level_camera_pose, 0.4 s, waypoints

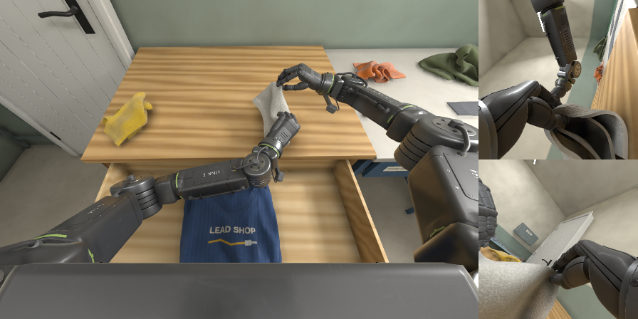R 133 368 515, -84 51 19, -50 -86 11, 3, tips 12 31 105, 18 46 106, 4 48 106, -11 39 102, -23 40 92. L 141 409 393, 13 43 89, -68 69 -24, 2, tips 13 -29 105, 17 -45 106, 2 -43 107, -11 -39 103, -23 -40 92. Base. Head 0 57. Camera 637, 0 84 54, 100 0 0
R533592379416551519450414511003t500500500i500500500m500500500r500500500l500500500 L535602348513543589432569476002t500500500i500500500m500500500r500500500l500500500 B500500500 E500500

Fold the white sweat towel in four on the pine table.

R535597379421558518443419513000t502514495i499489496m500494497l500501500 L537604348513544589432569476000t501483494i499511496m501506497r500501500
